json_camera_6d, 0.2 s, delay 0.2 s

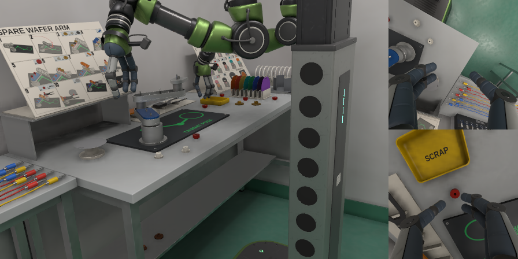R 42 -159 1643, 6 95 30, 64 19 -74, 29, tips 0 -23 145, 12 22 147, -12 23 146. L -185 -104 943, 6 95 30, -24 30 -92, 62, tips 0 40 146, 12 -39 146, -12 -39 147. Base. Camera 403, -6 -95 -30
{"right": {"position": [0.042, -0.159, 1.643], "rotation": [0.762, -0.235, 0.603, 0.645, 0.194, -0.739], "gripper": 0.029, "thumb": [0.000, -0.023, 0.145], "index": [0.012, 0.022, 0.147], "middle": [-0.012, 0.023, 0.146]}, "left": {"position": [-0.185, -0.104, 0.943], "rotation": [0.970, 0.019, -0.242, -0.236, 0.304, -0.923], "gripper": 0.062, "thumb": [0.000, 0.040, 0.146], "index": [0.012, -0.039, 0.146], "middle": [-0.012, -0.039, 0.147]}, "base": [0.000, 0.000, 0.000]}

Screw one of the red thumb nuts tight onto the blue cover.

{"right": {"position": [0.043, -0.149, 1.647], "rotation": [0.762, -0.233, 0.604, 0.645, 0.195, -0.739], "gripper": 0.029, "thumb": [0.000, -0.023, 0.146], "index": [0.012, 0.022, 0.147], "middle": [-0.012, 0.023, 0.146]}, "left": {"position": [-0.186, -0.104, 0.943], "rotation": [0.970, 0.019, -0.242, -0.237, 0.303, -0.923], "gripper": 0.063, "thumb": [0.000, 0.040, 0.146], "index": [0.012, -0.039, 0.146], "middle": [-0.012, -0.039, 0.147]}, "base": [0.000, 0.000, 0.000]}
